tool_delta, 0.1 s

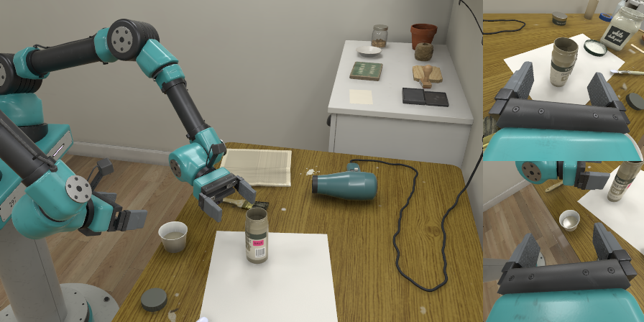R -265 585 804, 56 49 67, 77 0 -64, 92. L -34 644 899, 64 18 -74, -76 0 -65, 94. Camera 758, -1 51 86, 100 3 0

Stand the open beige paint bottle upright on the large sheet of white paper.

R508500481500498500500 L536500467500489500500
